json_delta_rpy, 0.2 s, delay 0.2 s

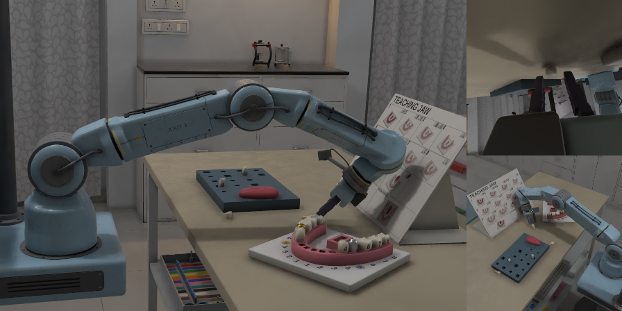R 649 -6 30, -55 35 -76, -56 -83 2, 29. Base. Camera 41 -1372 494, 26 94 -23, 96 -26 3

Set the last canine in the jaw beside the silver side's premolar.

{"arm": {"position": {"x": -2.8, "y": 1.4, "z": -4.1}}}
